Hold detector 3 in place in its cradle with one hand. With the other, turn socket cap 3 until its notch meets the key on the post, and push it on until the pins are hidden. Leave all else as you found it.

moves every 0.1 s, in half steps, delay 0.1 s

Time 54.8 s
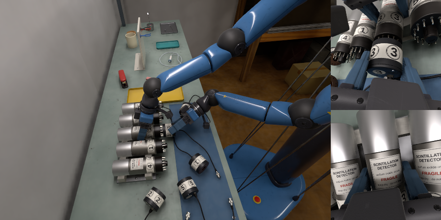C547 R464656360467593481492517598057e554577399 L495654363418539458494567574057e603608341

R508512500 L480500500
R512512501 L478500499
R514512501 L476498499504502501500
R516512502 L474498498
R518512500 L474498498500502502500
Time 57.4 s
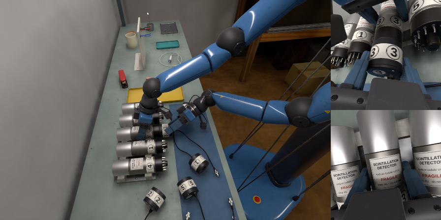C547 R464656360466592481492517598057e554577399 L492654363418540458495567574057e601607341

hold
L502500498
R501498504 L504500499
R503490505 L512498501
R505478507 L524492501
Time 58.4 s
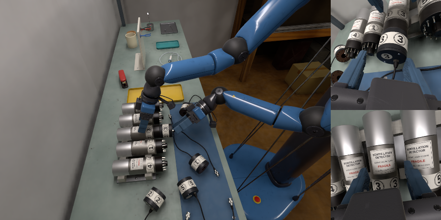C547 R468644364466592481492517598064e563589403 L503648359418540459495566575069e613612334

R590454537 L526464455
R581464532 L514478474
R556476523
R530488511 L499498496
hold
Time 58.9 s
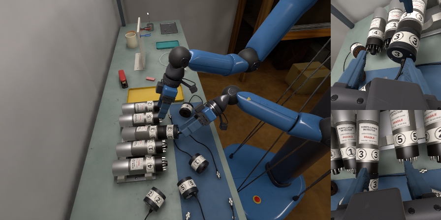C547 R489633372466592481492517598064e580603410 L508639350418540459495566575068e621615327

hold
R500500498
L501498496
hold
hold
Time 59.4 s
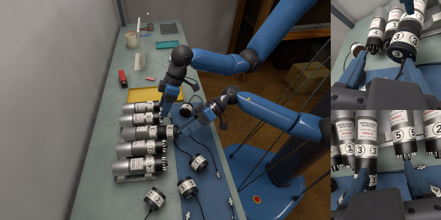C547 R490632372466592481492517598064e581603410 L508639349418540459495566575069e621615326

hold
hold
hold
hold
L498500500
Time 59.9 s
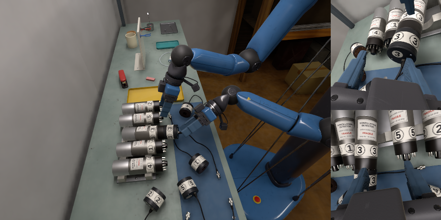C547 R490632372467592481492517598064e581603410 L508639349418540459495566575069e621615326

L499502504
L498506510
L497508514
L496508518
R500500500 L496510520
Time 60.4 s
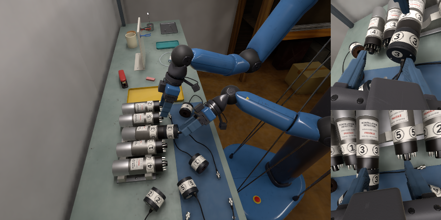C547 R490632372466592481492517598064e581603410 L508641352418540458495567574068e620614328

L498510520
L498510518
L496512518
L497514516
L499514514
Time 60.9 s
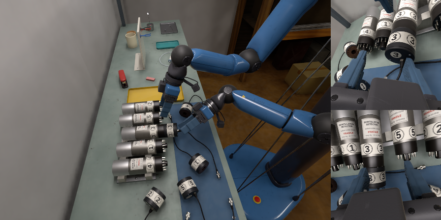C547 R490632372466592481492517598064e581603410 L508644356418540458495567574068e617614330

L499516514
L497516512
L498514510
L500510508
L501506504
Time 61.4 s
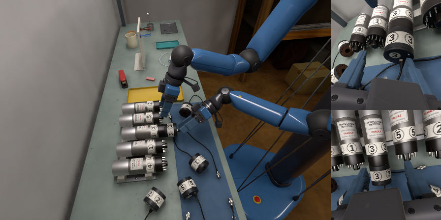C547 R490632372466592481492517598064e581603410 L507649360418540458495567574068e615613333

L500504502
hold
hold
hold
L501506506500500500504
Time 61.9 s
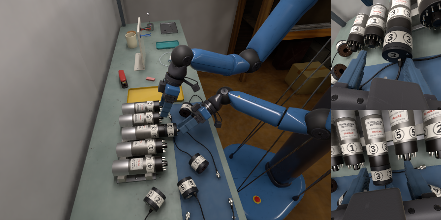C547 R490632372466592481492517598064e581603410 L507650360418540458495567574068e615613333

L499514512
L491518514502500500500
L482518515
R500498500 L470512508502498500500
L461504500
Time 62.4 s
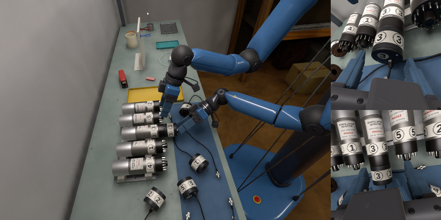C547 R490632372466592481492517598064e581603410 L503654364418540458494566575072e610611338

L466500497
L478500497
L488498499
hold
hold
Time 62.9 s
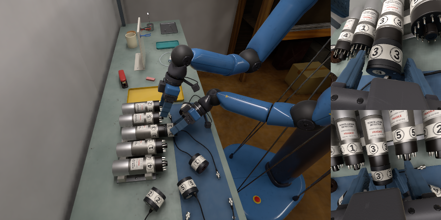C547 R490632372466592481492517598064e581603410 L497654363418540458494565575072e606609340

L502500500500500500476
hold
hold
hold
hold
hold
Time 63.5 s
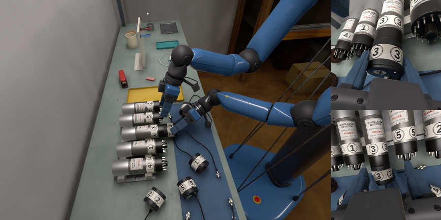C547 R490632372466592481492517598064e581603410 L498654363418540458494566575058e606609340

L500498500
L498498500502500500500
L494500501506500501500
L490500500514500501500
L485500501518502502500
L482500500520500502500
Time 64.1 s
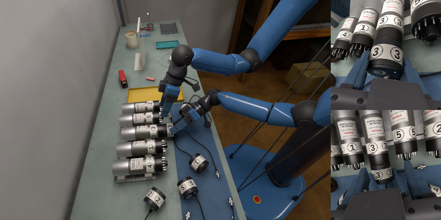C547 R490632372466592481492517598064e581603410 L497654363418542460493562579057e606609339

L482500500520500502500
L487500501514500501500
L491500502508500502500
L496500501504500501500
hold
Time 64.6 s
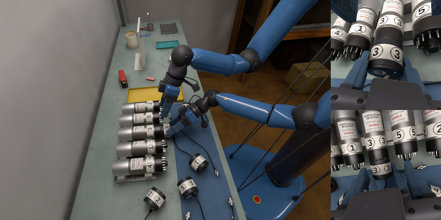C547 R490632372466592481492517598064e581603410 L493654363418546467493549587057e605610338

L498500502
hold
L500500500
hold
hold
hold
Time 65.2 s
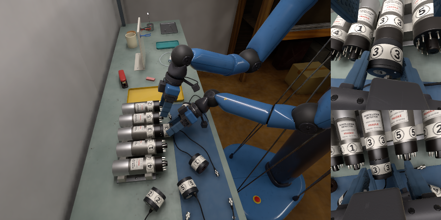C547 R490632372466592481492517598064e581603410 L493654363418546467492549587057e605610337

L500500500500500500515
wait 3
L500500500
hold
hold
L508500502
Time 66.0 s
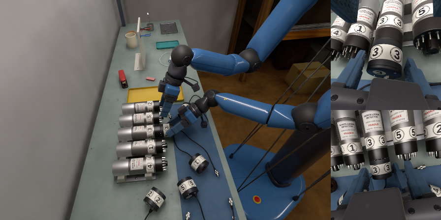C547 R490632372466592481492517598064e581603410 L493654363418546467492549587072e605610337

L518500504
L536498504500502500500
L554496504
L570494505
L576492507
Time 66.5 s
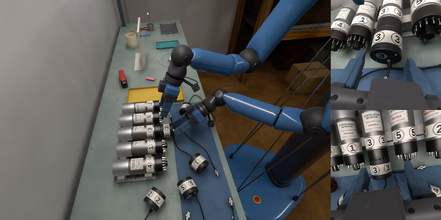C547 R490632372467592481492517598064e581603410 L503654364418547468493549587072e611612335

L564492506
L544494504
L522496503
hold
hold
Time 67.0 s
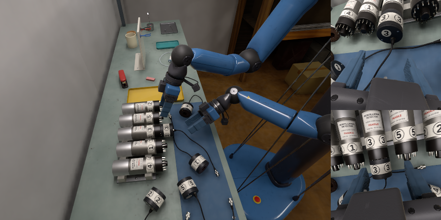C547 R490632372466592481492517598064e581603410 L516652365418546468493549587072e621614329

hold
R485506493
R464516486
R434528473 L488500497500500502500
R414538464 L474504496
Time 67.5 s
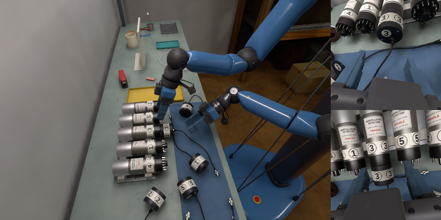C547 R485635370467592481492517598064e578601409 L515652365417546468493549587072e621614329

R416544465 L456506496501502504500
R429546470 L444508496501504506500
R454546477500500500500 L442506495
R477546485 L448504496500502502500
R490542490 L454500496
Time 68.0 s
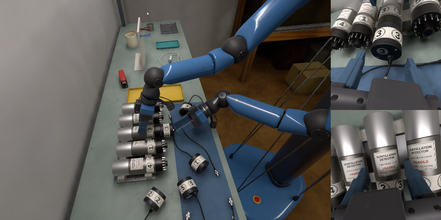C547 R466647362468593482493517598064e560585402 L502654364415543469493549587072e614613333

R495536493 L462498496
R497528495 L472498498
R499518496500500500484 L482500498500500500476
R500508498 L492500500
hold
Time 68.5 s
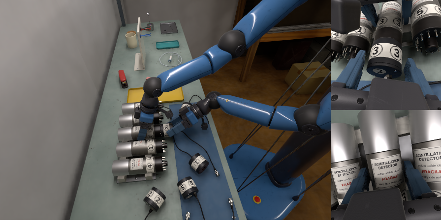C547 R465655360467593482493517598064e556579400 L493654363415543469493549587072e607610336

hold
L500498502
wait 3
R502504500 L498498502
R504508499 L494498501
R506510499 L489498502
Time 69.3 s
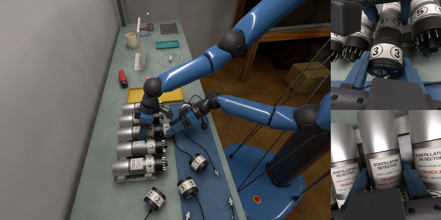C547 R465656360467593482493517598057e555578399 L493654363415543469493549587057e606610337

R510512500 L484498500
R514512501 L480498500503502503500
R516512502 L474498498
R518514500 L471498500500502502500
R522514501 L469496499496500499500
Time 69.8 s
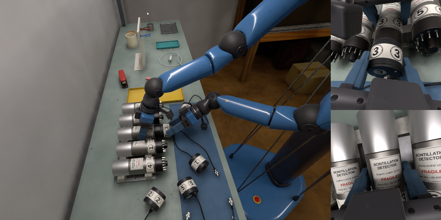C547 R465655360465592482492517598058e556580400 L493655363415542469493548587057e606610337

R524514501499500494500
L472496498502502502500
hold
hold
R514512501 L484496500
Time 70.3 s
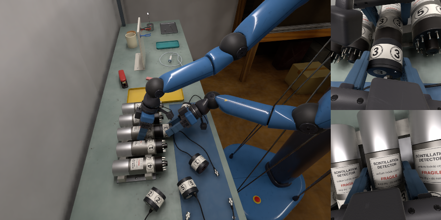C547 R464655360463591481492518598058e557581400 L493655363416543468493549587057e605610337

R506510499 L492496500
R502506500 L500498502
R500502500 L505498503
hold
hold
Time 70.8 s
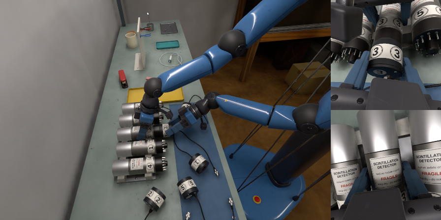C547 R464655360466592481492517598058e555579400 L492654363415543469493549587057e606610337

hold
R500500500500500498500 L502498502500500500500
R502498500500500500510 L500498502500500500515
R502498500500500500507
hold
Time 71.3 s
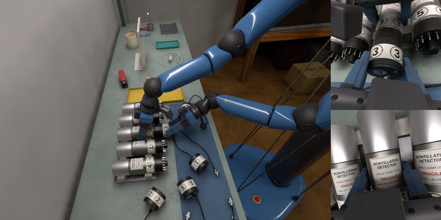C547 R464655360466592481492517598057e556579400 L492654363415543469493549587057e606610337

hold
R502500502 L500500500
hold
R502498502 L502500500
R503488503 L512500501
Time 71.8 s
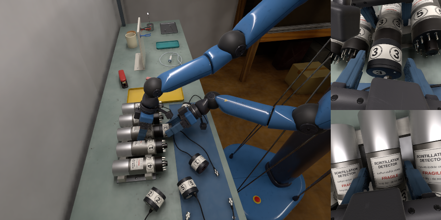C547 R464655360466592481492517598064e556579400 L492654363415543469493549587072e606610337

R505476505 L524498501
R512456511 L544496504
R521440515 L562496506
R542440522 L574494506
R561444528 L576492507
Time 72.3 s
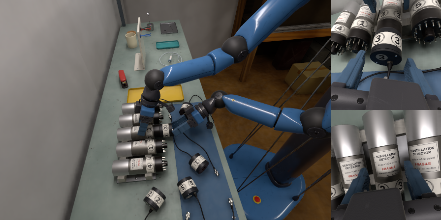C547 R467646362466592481492518598064e561586402 L501654364415543469493549587072e613612334

R580448534 L562492506
R590450537 L544494504
R577462532 L524498501
R552476522
R526488512
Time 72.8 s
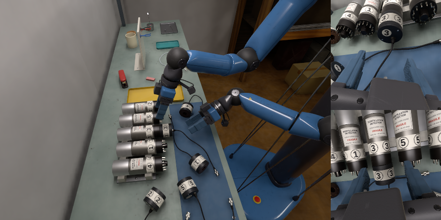C547 R487632370466592481492518598064e579602409 L516652365415543469493549587072e622615328

L498500500
R500500500
hold
hold
hold
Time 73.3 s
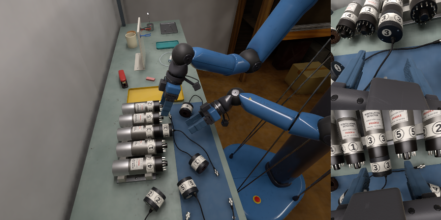C547 R491631372466592481492517598064e581603410 L516652365415543469493549587072e622615328

hold
hold
hold
hold
hold
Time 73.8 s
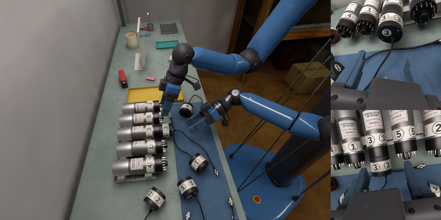C547 R491631372466592481492517598064e581603410 L516652365415543469493549587072e622615328

hold
hold
hold
hold
hold
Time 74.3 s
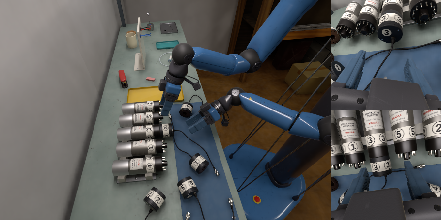C547 R491631372466592481492517598064e581603410 L516652365415543469493549587072e622615328

done
